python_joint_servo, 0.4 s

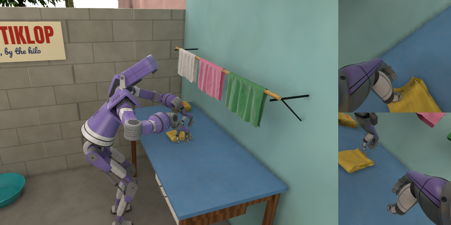R joints 70 93 -45 131 74 -51 26, 426 -301 943, 0 0 -100, 94 33 -1, 34, tips 15 23 125, 21 71 126, 4 72 126, -13 72 122. L joints 97 18 -73 98 37 -97 78, 548 -8 890, -8 -1 -100, -99 -15 8, 38, tips 14 -20 124, 21 -73 125, 4 -74 125, -13 -74 122. Torso joints 391. Base. Camera 4 -1684 1804, 21 88 -42, 98 -22 3
right.servo_j([1.218, 1.627, -0.784, 2.285, 1.289, -0.891, 0.446])
right.gripper.move(0.034)
right.move_thumb(0.015, 0.023, 0.125)
right.move_index(0.021, 0.071, 0.126)
right.move_middle(0.004, 0.072, 0.126)
right.move_ring(-0.013, 0.072, 0.122)
left.servo_j([1.685, 0.307, -1.273, 1.713, 0.642, -1.691, 1.360])
left.gripper.move(0.038)
left.move_thumb(0.014, -0.020, 0.124)
left.move_index(0.021, -0.073, 0.125)
left.move_middle(0.004, -0.074, 0.125)
left.move_ring(-0.013, -0.074, 0.122)
torso.move(0.391)
base.move(0.000, 0.000, 0.000)

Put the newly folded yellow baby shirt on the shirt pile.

left.servo_j([1.638, 0.299, -1.280, 1.672, 0.635, -1.651, 1.358])
left.gripper.move(0.039)
left.move_thumb(0.015, -0.020, 0.124)
left.move_index(0.021, -0.074, 0.125)
